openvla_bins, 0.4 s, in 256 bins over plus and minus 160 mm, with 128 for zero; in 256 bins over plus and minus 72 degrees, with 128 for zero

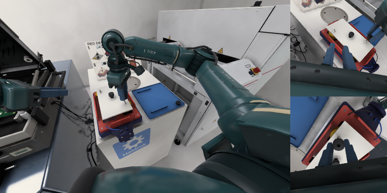R -93 -6 426, 0 76 64, -19 63 -75, 28. L -288 -17 329, 34 -7 94, 92 25 -31, 20. Base. Head -27 40. Camera 428, 0 -76 -65

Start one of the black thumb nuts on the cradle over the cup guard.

127 129 128 128 128 128 0 128 128 128 128 128 128 46 128 128 128 128 128
